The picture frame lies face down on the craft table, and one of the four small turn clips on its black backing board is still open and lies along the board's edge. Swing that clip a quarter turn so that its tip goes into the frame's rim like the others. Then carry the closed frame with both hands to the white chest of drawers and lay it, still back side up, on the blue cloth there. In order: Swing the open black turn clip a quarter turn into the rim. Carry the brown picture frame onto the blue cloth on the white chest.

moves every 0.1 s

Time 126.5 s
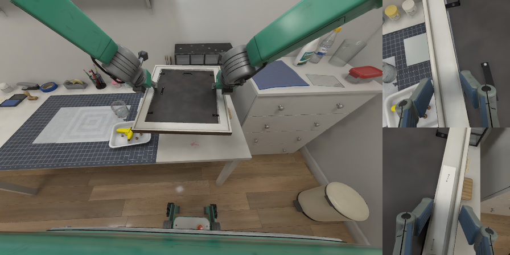C553 R532586366502579562600500497038e578485295 L453586369502578562600500497038e420475292

B516447513
B514450513
B513454512
B512458511
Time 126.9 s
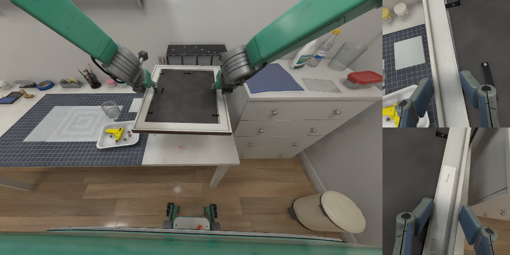C553 R531587366502579562600500497038e578485295 L453586369501579562600500497038e421475292

B511462510
B510466509
B509470507
B507475506
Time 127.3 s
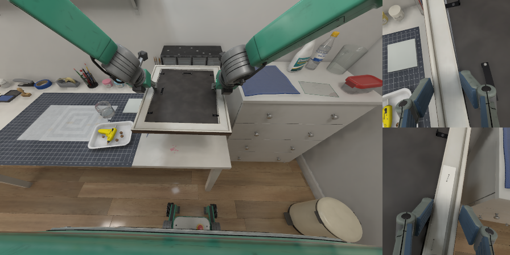C553 R531587366502579562600500497038e579485295 L453586369502579562600500497038e421475292

B506479505
B505484504
B503488503
B502493502
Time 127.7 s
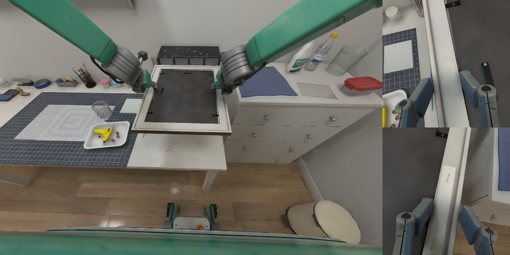C553 R531587366502579562600500497038e579485296 L453586369501579562600500497038e422475292

hold
hold
hold
hold
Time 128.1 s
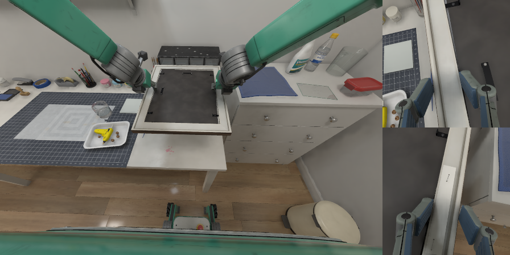C553 R531586366502579562600500497038e581485296 L453587369502579562600500497038e423475293

L500497497
hold
hold
hold
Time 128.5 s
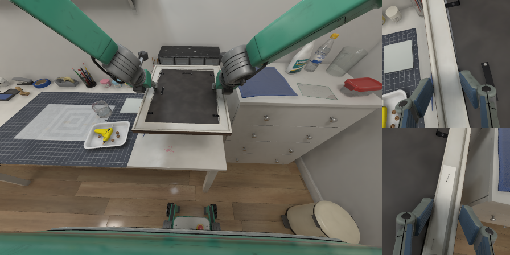C553 R532587366502579562600500497038e581485296 L453587369502579562600500497038e424475293

hold
hold
B500497500
B501490500
B502481500
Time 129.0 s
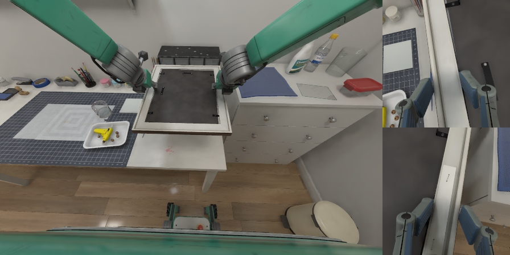C553 R532586366502579562600499497038e583485296 L454587369502579562600500497038e425475293

B502472500
B502463499
B503455499
B504449499
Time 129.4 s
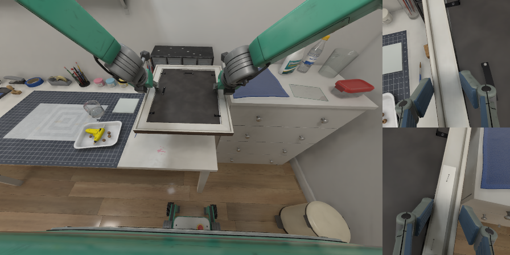C553 R534586366502579562600499497038e586485296 L456587369502579562600500497038e429475293

B505443500
B505439499
B505435499
B505432499
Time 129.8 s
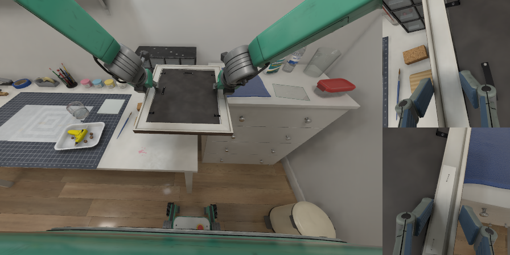C553 R533587366502579562600500497038e584485295 L455587369502579562600500497038e426475292

B506430499
B506430499
B506430499
L500497498 B505432499
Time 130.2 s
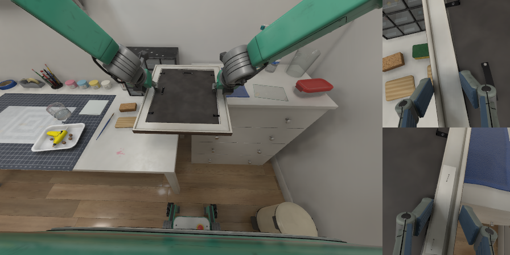C553 R532587366502579562600500497038e586485296 L454587369502578562600500497038e428475293

B505435499
B505439499
B504445499
B503451499
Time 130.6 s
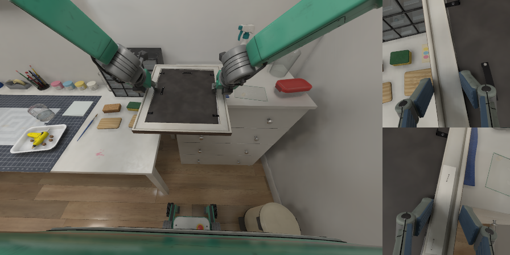C553 R531587366502579562600500497038e580485296 L453586369501579562600500497038e422475293

B503458499
B503466500
B502475500
B502484500
